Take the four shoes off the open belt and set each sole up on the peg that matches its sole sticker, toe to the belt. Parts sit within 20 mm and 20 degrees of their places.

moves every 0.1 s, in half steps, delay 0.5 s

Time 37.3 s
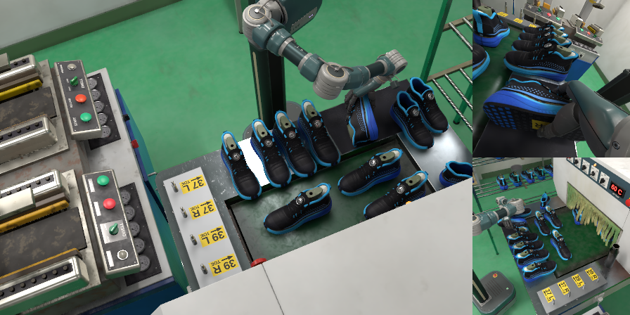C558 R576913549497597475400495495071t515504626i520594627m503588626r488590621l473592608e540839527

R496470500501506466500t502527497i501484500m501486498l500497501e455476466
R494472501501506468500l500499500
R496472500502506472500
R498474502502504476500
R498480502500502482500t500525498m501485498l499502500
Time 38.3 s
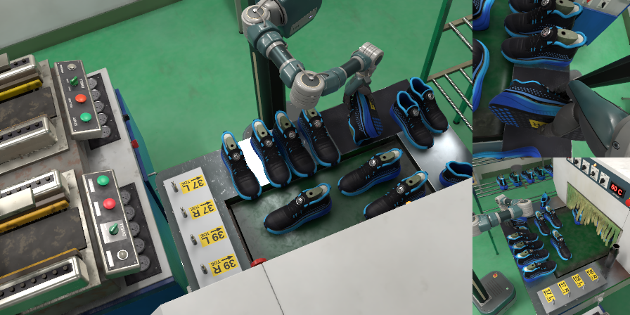C558 R576903547544587478412546507069t517508626i520596626m504590626r488589621l471591609e520828510

R496490504
R496486498496504496500
R493480489493510493500
R492474479491514489500
R489468471489520487500
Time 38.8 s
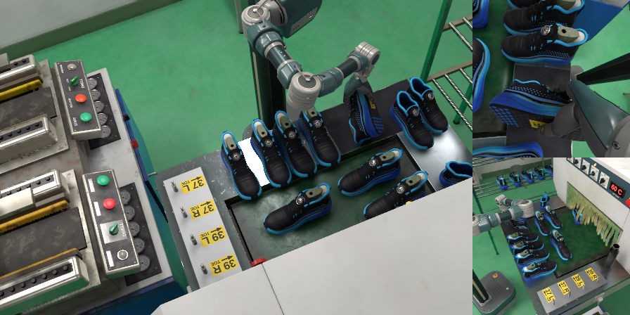C558 R576902547548585477414550508070t517508626i520596626m504590626r488589621l471591609e517827509

R489460461484526483500
R486454453482530479500e458470484
R485454445482532477500e454468484
R483456441482534477500t498525498m502484499
R484456437482534477500
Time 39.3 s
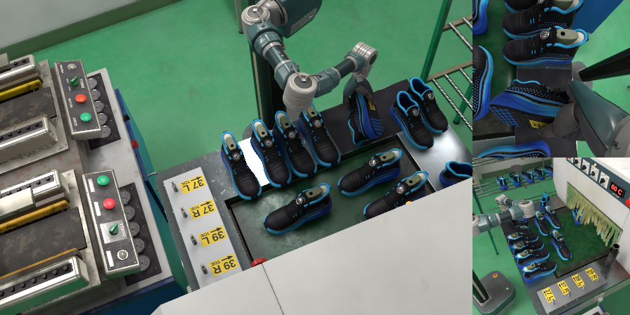C558 R575899543551581470418556513070t516508626i520596626m504590626r488589621l471591609e514826507

R484458435482534477500
R486460429480536478500
R486462427480536478500
R485464425482534477500t496524498i501481502m501482498
R485464423482534477500
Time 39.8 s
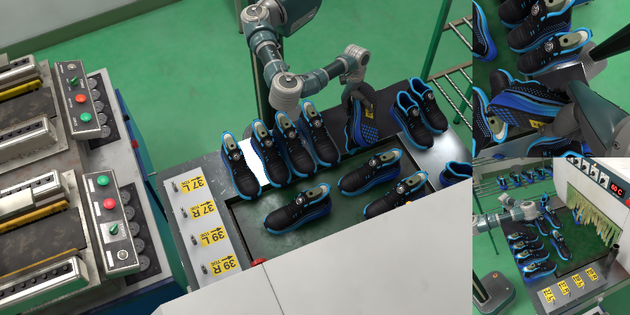C558 R572888526552565444437573526070t516508626i520596626m504591626r488589621l471591609e503820504

R485464425482534479500e468494497
R488464429482534479500e474490498
R488466437482530481500e482496500
R491470447485524485500e486500499
R493476460489518489500t494523497e488500499
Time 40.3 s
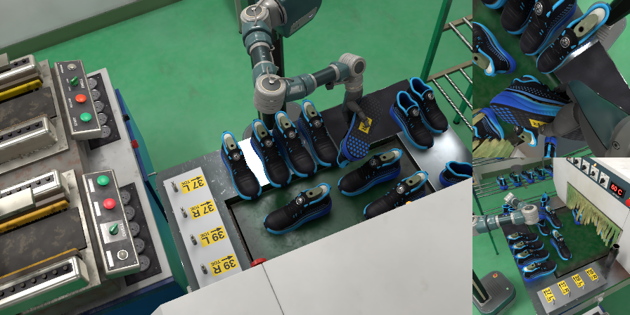C558 R567879503541544420464588530070t516509627i520598626m504591626r488589621l471591609e490818501

R494482472491514493500e496500500
R497486488494508497500e498496500
R500490500
Rt493523497i502479502
hold
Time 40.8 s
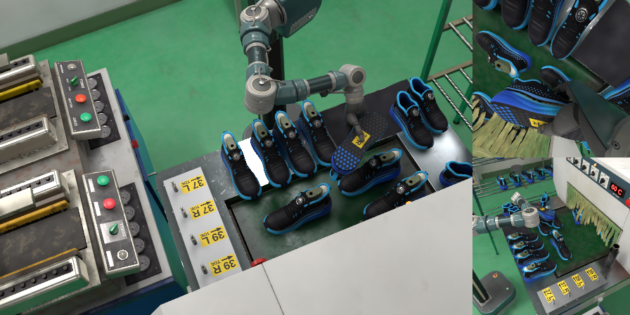C558 R563871484523527406488596525070t517510627i520598626m504592626r488589621l471591609e483817501

hold
Rt492523497l501500500
hold
R501490506
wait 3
B500499499
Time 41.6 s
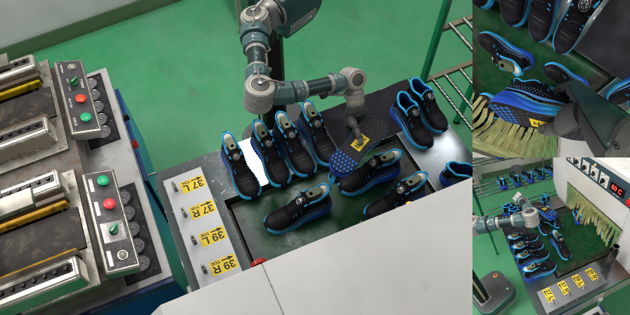C558 R562870481519524405493597523070t516510627i521598626m504592626r488589621l472591609e482817501

Rt491524497i501480502l499500500 B500494496
B499485490
B498476483
R492494501498500502500 B497469478
B496462473
B495457470
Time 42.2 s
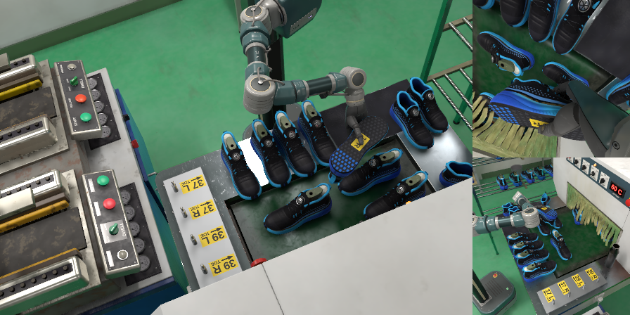C558 R562870481519524405493597523071t516509627i521598626m504592626r488589621l472591609e482817501

B495453467
B495451466
B495451465
B495451466
B495453467
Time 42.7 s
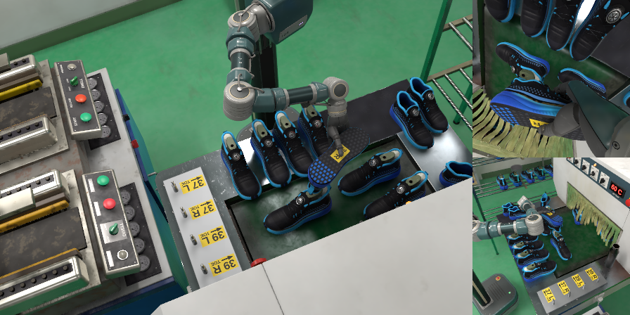C558 R542870469512525404494597524070t515510626i520598626m504592626r488589621l471591609e463817494

B495457469
B496462472
B497468477
B498474483
B498482488
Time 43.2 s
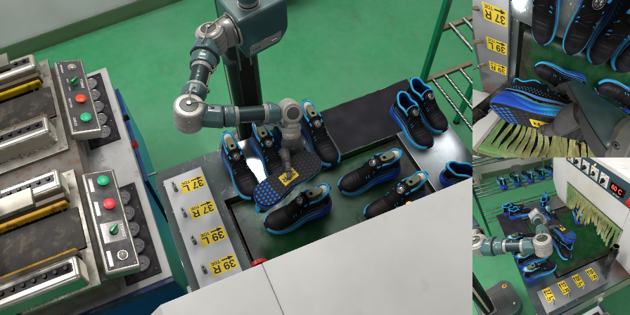C558 R499870450500525403497597525070t515510626i521598626m504592626r488589621l471591609e424817485

B499491494
hold
Rt494523497l499500500
hold
hold
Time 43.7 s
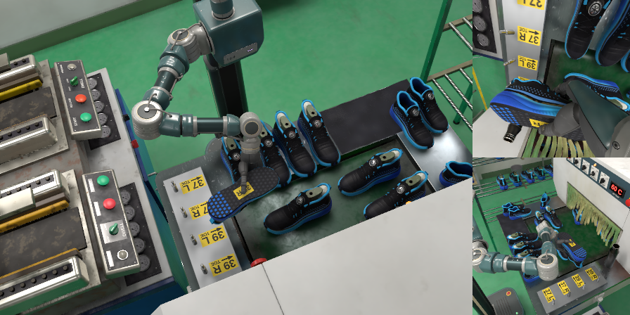C558 R465870440490525404500597525070t515510626i521598626m504592626r488589621l471591609e395817482

hold
hold
hold
hold
R495496492496502502500
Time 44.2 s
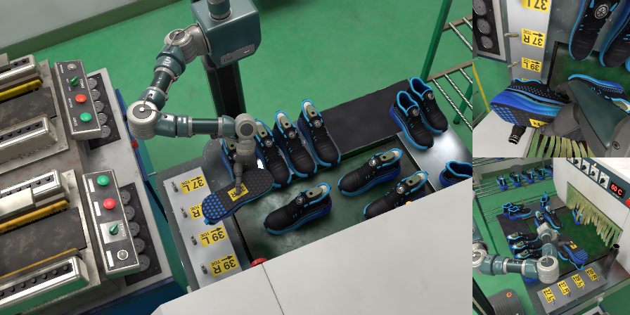C558 R463870439490525404499597525070t515510626i520598626m504592626r488589621l471591609e392817482

R486498477496504500500
R479500462494504499500
R476502452494504499500
R469506439492508499500
R464508427490508499500
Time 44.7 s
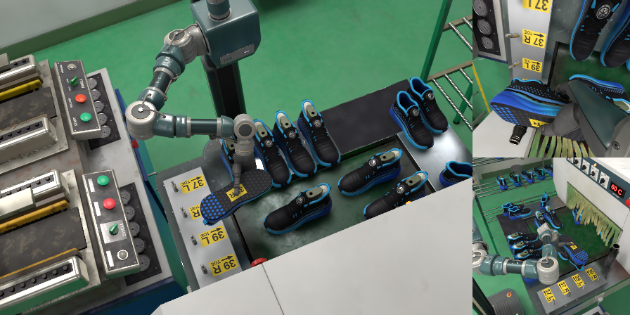C558 R462870439489525404500597525070t515510626i520598626m504592626r488589621l471591609e391817482

R461508419490508497500
R461510421490508497500e492510503
R466514431490508497500e500508500
R473516440492508499500
R480516456492506499500
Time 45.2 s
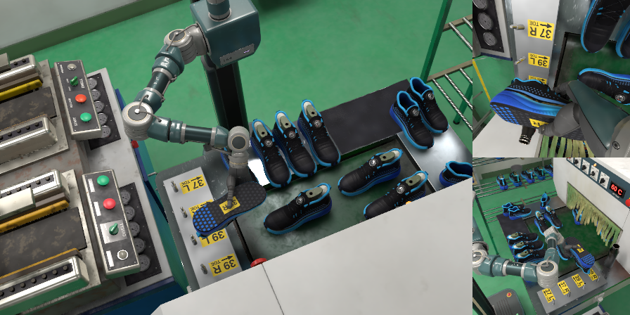C558 R455872427485521403503598521070t515510626i521598626m504592626r488589621l471591609e387819483

R487516469
R493512485496502500500
R497508494
R502502502
hold
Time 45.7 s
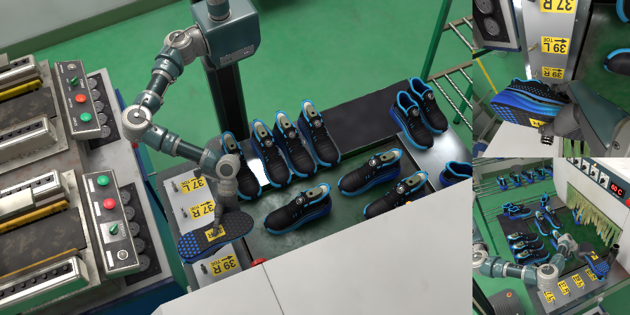C558 R444878405478515404509599513070t515510626i521599626m504592626r488589621l471591609e386823483

hold
R500492504
hold
R499496508498498504500
R499500512
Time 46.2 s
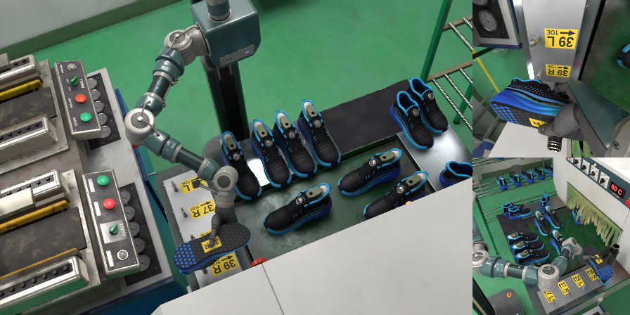C558 R442883400476513404511599511070t516510626i521599626m504592626r488589621l471591609e387826483

R499502514
R499500510
R501498506t493523497l501501500
R502498502
R504500500
